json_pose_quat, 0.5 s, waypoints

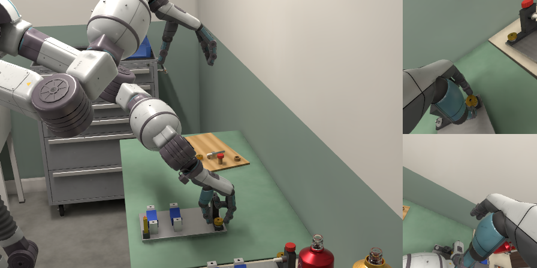R 700 -123 523, 0 0 -100, 100 0 0, 119, tips 21 -14 152, 30 130 154, 6 130 155. L 787 -227 48, 0 1 -100, -99 -15 0, 17, tips 19 -32 153, 25 -83 156, 9 -56 87. Camera 699 -1644 892, 3 93 -37, 100 -3 -2
{"right": {"position": [0.700, -0.123, 0.523], "rotation": [0.002, -0.708, -0.707, 0.000], "gripper": 0.119, "thumb": [0.021, -0.014, 0.152], "index": [0.030, 0.130, 0.154], "middle": [0.006, 0.130, 0.155]}, "left": {"position": [0.787, -0.227, 0.048], "rotation": [0.004, -0.758, 0.653, 0.005], "gripper": 0.017, "thumb": [0.019, -0.032, 0.153], "index": [0.025, -0.083, 0.156], "middle": [0.009, -0.056, 0.087]}}

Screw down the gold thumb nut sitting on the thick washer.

{"left": {"gripper": 0.000, "thumb": [0.020, -0.047, 0.151], "index": [0.026, -0.067, 0.153]}}
